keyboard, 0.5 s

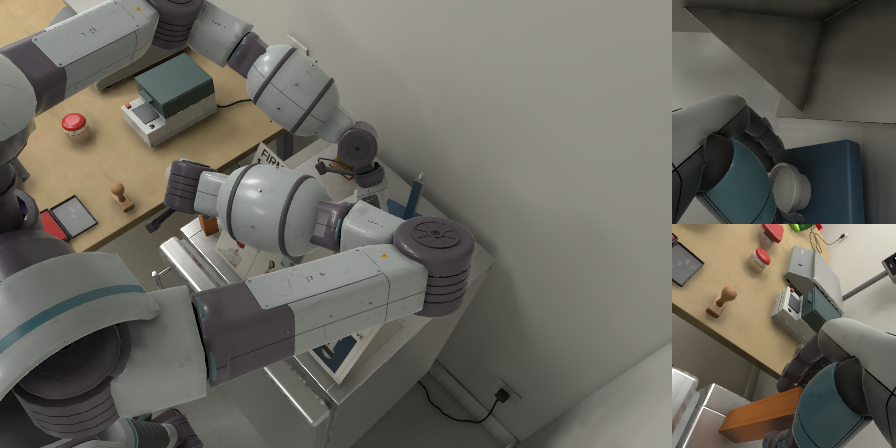R -224 1036 718, 24 96 15, -53 0 85, 45, tips 22 25 153, 30 90 155, 6 91 154. L 187 1092 660, 42 91 3, -8 0 100, 61, tips 22 -18 153, 29 -98 155, 6 -99 154. Base. Camera 1150, 6 84 54, 100 -7 0

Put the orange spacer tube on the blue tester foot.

R> d1 f4 w1 x31 thumb 0 7 0 index 0 -8 -1 middle 0 -6 -1 L> z10 index 1 0 0
